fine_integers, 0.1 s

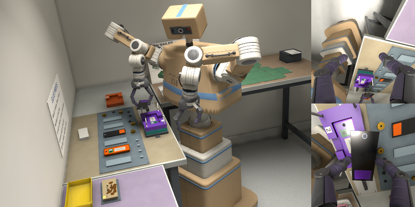R 279 -138 136, 1 -1 -100, 70 -72 1, 49, tips 0 -32 146, 0 33 146. L 372 296 182, -6 -24 -97, 97 -23 0, 68, tips 0 43 146, 0 -42 147. Base. Camera 1211 1198 810, -56 -73 -39, -76 64 -12
27924,-13790,13620,28992,11746,88,4910,0,-3237,14583,0,3333,14629,37158,29559,18164,23310,18402,-2960,6802,0,4261,14625,0,-4201,14675,0,0,0

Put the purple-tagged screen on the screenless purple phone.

26644,-9590,11254,27545,15147,-31,3449,0,-2823,14542,0,2710,14545,37140,29597,18162,23306,18401,-2962,6828,0,4340,14629,0,-4279,14677,2,6,5
